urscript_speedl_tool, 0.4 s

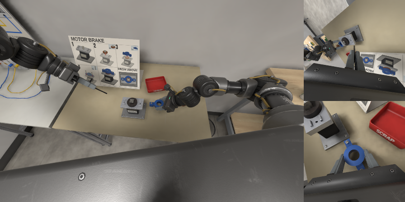R 46 569 319, -59 77 25, 39 0 92, 56. L -272 389 312, 60 80 -1, -60 45 66, 5. Base. Head -8 59. Camera 1467, 0 86 51, 100 0 0

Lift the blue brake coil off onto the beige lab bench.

speedl(in_tool([-0.014, 0.002, 0.016, 0.00, 0.00, 0.00]), a=5) # right
rq_move(148) # right
speedl(in_tool([0.000, 0.000, 0.000, 0.00, 0.00, 0.00]), a=5) # left
rq_move(255) # left
set_base([0.000, 0.000, 0.000])
set_head([0.00, 0.00])
